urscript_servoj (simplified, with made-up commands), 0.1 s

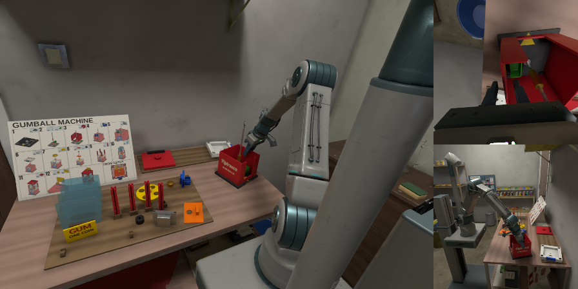R joints 37 32 12 102 15 34 -58, 582 -221 113, 33 11 -94, -31 95 0, 33. Torso joints 482. Base. Camera -167 377 615, 78 -43 -45, -44 -89 9
servoj([0.6533, 0.5604, 0.2037, 1.7762, 0.2628, 0.5862, -1.0101])
rq_move(177)
set_torso([0.482])
set_base([0.000, 0.000, 0.0000])

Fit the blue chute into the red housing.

servoj([0.6519, 0.5452, 0.2017, 1.7710, 0.2607, 0.6057, -1.0035])
set_base([0.000, 0.000, -0.0001])
